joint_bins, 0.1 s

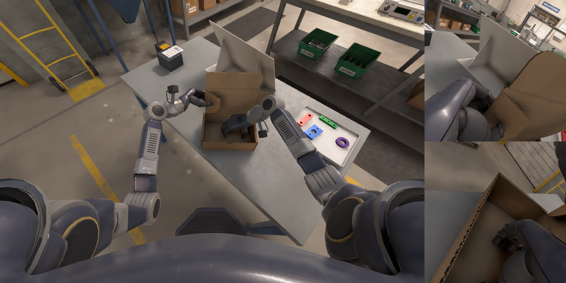R joints 37 39 -62 73 67 -76 -66, 492 -102 817, 0 0 -100, 12 99 0, 65, tips 15 6 124, 20 85 125, 4 85 124, -12 87 122, -28 89 109. L joints 1 19 -4 86 54 -54 21, 572 9 965, 7 -91 -41, -100 -7 0, 13, tips 15 -33 123, 22 -60 126, 4 -61 125, -12 -65 120, -29 -58 109. Torso joints 610. Base. Head 0 60. Camera 98 1 1454, 50 0 -87, 0 -100 0

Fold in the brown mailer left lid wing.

128 128 128 128 128 128 128 171 128 128 128 128 128 128 128 128 128 128 128 128 128 128 128 128 126 128 130 126 129 130 146 128 134 128 128 125 128 128 124 128 128 126 128 128 125 128 128 128 128 128 128 128
